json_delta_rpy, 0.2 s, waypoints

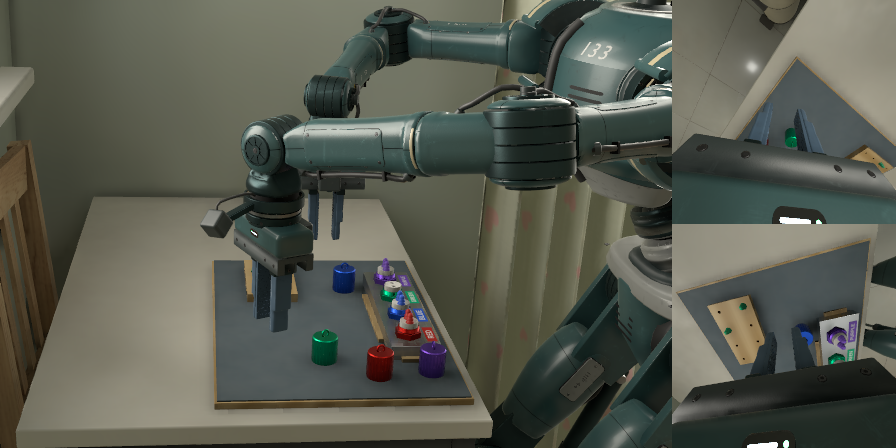R 435 -142 94, -1 0 -100, -100 0 1, 22. L 541 210 116, 0 0 -100, 41 -91 0, 31. Base. Camera 625 1305 622, -13 -93 -33, -99 12 5

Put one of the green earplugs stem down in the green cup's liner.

{"right": {"position": {"x": 35.9, "y": -25.0, "z": -13.8}, "rotation": {"roll": 0.0, "pitch": -0.2, "yaw": 0.4}}, "left": {"position": {"x": 0.0, "y": 0.0, "z": -0.4}, "rotation": {"roll": 0.0, "pitch": 0.0, "yaw": 0.5}}, "base": {"forward": -0.7, "left": -0.1, "turn_left": 0.0}}
